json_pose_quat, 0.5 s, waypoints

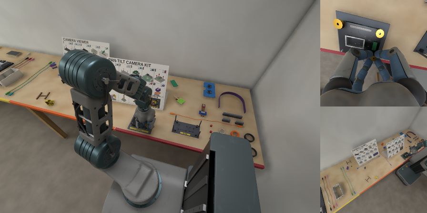R 155 -307 62, 0 0 -100, -84 54 0, 14, tips 0 -16 157, 17 0 156, 0 17 157, -17 0 157. Base. Head -74 50. Camera -39 89 752, 17 -61 -77, -96 -27 0
{"arm": {"position": [0.155, -0.307, 0.062], "rotation": [0.000, -0.482, 0.876, 0.001], "gripper": 0.014, "thumb": [0.000, -0.016, 0.157], "index": [0.017, 0.000, 0.156], "middle": [0.000, 0.017, 0.157], "ring": [-0.017, 0.000, 0.157]}, "base": [0.000, 0.000, 0.000], "head": [-1.299, 0.878]}

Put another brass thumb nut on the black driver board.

{"arm": {"position": [0.155, -0.306, 0.061], "gripper": 0.018, "thumb": [0.000, -0.019, 0.157], "index": [0.020, 0.000, 0.157], "middle": [0.000, 0.020, 0.157], "ring": [-0.020, 0.000, 0.157]}}
